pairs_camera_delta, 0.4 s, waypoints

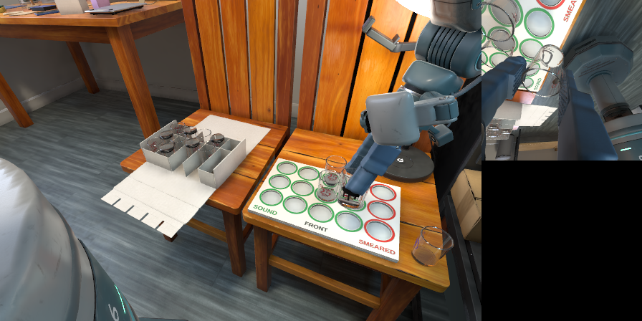R 209 44 456, -32 81 50, -30 41 -86, 48. Base. Camera 901, -7 -78 -62

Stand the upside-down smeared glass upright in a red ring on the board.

position x=+72 y=+38 z=+1 rotation rx=+12.4 ry=-0.4 rz=-6.2 grip=-6 | base forward=+0 left=+0 turn_left=+0.0
